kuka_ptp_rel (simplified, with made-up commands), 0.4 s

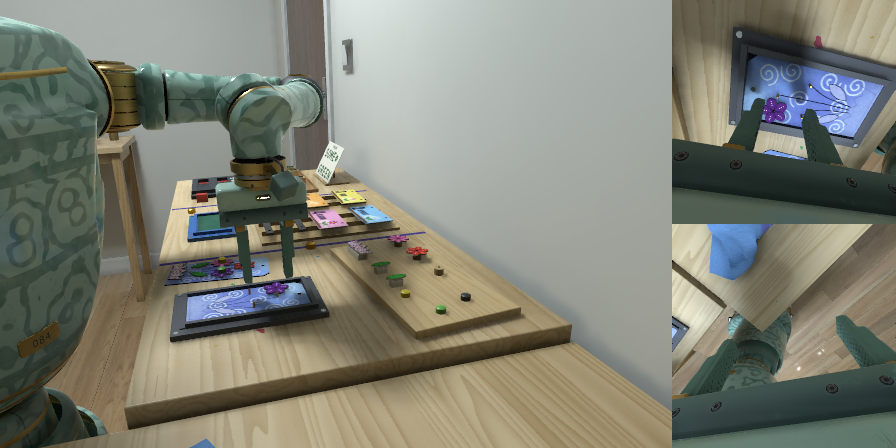R joints 162 59 -121 128 158 -109 96, 385 -256 1025, 0 0 -100, 0 -100 0, 110. L joints 100 41 -88 126 122 -111 63, 423 141 849, 1 0 -100, -84 -54 0, 43. Torso joints 198. Base. Camera 702 -398 1103, -30 90 -31, 95 30 -3

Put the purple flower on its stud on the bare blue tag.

L: PTP_REL {A1 1.31, A2 1.93, A3 -2.20, A4 -0.28, A5 -1.20, A6 2.50, A7 11.66}
